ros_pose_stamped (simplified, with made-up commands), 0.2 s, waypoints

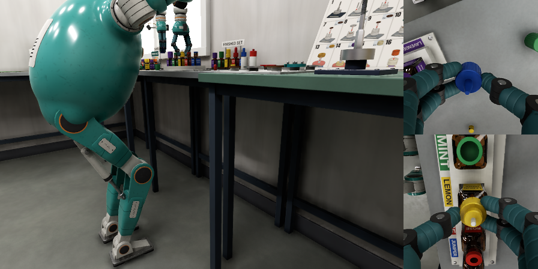R 399 -1 946, 0 0 -100, 100 2 0, 18, tips 0 -17 145, 12 18 146, -12 17 146. L 408 227 979, 0 0 -100, 38 92 0, 17, tips 0 17 144, 12 -17 146, -12 -17 146. Base. Camera -270 -1100 883, 56 78 -28, 81 -58 -2
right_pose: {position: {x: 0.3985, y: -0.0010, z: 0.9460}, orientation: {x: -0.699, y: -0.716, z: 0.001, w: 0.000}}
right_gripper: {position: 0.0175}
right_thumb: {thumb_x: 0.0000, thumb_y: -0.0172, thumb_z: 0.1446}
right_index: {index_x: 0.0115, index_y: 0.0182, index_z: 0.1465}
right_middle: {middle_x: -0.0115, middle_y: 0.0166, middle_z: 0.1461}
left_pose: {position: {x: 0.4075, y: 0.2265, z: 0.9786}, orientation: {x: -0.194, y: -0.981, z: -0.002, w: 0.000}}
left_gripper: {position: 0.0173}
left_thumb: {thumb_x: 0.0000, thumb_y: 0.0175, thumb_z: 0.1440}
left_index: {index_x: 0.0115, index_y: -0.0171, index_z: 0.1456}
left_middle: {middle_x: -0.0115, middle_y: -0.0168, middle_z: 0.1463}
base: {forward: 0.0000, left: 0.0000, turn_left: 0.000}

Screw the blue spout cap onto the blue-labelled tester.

right_pose: {position: {x: 0.3980, y: 0.0009, z: 0.9450}, orientation: {x: -0.837, y: -0.547, z: 0.001, w: 0.000}}
right_gripper: {position: 0.0030}
right_thumb: {thumb_x: 0.0000, thumb_y: 0.0118, thumb_z: 0.1285}
right_index: {index_x: 0.0115, index_y: -0.0068, index_z: 0.1355}
right_middle: {middle_x: -0.0115, middle_y: -0.0063, middle_z: 0.1361}
left_pose: {position: {x: 0.4075, y: 0.2268, z: 0.9790}, orientation: {x: -0.194, y: -0.981, z: -0.001, w: 0.000}}
left_gripper: {position: 0.0029}
left_thumb: {thumb_x: 0.0000, thumb_y: -0.0127, thumb_z: 0.1279}
left_index: {index_x: 0.0115, index_y: 0.0097, index_z: 0.1327}
left_middle: {middle_x: -0.0115, middle_y: 0.0131, middle_z: 0.1313}
